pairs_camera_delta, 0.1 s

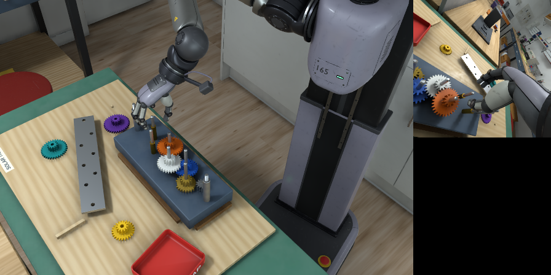R -117 -39 984, -2 68 74, -92 29 -28, 37, tips 12 15 104, 20 64 106, 5 64 105, -8 34 55. Base. Camera 1730, 1 -68 -74

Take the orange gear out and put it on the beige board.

position x=+29 y=+30 z=+26 rotation rx=+0.0 ry=-0.6 rz=-1.5 grip=+1 thumb thumb_x=+0 thumb_y=+0 thumb_z=+0 index index_x=+0 index_y=+0 index_z=+0 middle middle_x=+0 middle_y=+1 middle_z=+0 ring ring_x=+0 ring_y=+0 ring_z=+0 | base forward=+0 left=+0 turn_left=+0.0
